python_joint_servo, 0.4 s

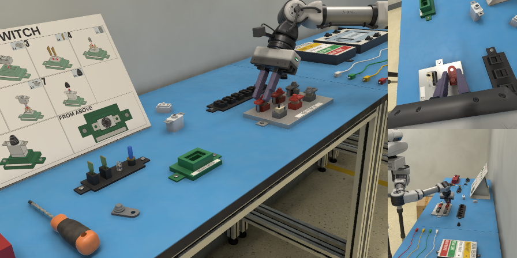R joints 79 85 -89 125 -66 68 -48, 620 22 51, -1 60 -80, 100 0 -1, 19. Torso joints 556. Base. Camera 76 815 379, 65 -65 -40, -72 -69 -6
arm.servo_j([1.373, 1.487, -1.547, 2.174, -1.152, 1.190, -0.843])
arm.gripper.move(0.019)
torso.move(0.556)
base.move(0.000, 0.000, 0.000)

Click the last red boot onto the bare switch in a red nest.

arm.servo_j([1.369, 1.473, -1.578, 2.169, -1.178, 1.177, -0.849])
arm.gripper.move(0.009)
